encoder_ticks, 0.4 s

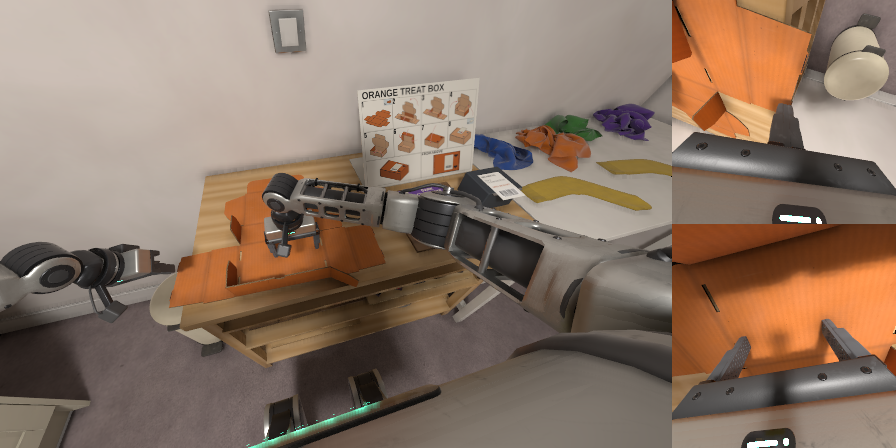R joints 57 8 -76 73 53 -86 62, 468 -4 15, 6 0 -100, 1 100 0, 99. L joints 71 69 -101 102 72 -35 38, 467 298 43, 41 -26 -87, 9 97 -24, 0. Torso joints 399. Base. Head -15 50. Camera 113 -20 517, 62 -17 -76, -26 -97 0
2695,2145,1187,2879,2653,1066,2750,99,2856,2829,896,3209,2866,1653,2479,0,399,0,0,2048,1877,2617

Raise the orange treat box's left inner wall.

2685,2142,1179,2866,2650,1077,2743,100,2804,2846,885,3152,2974,1738,2334,0,398,0,0,2048,1877,2617
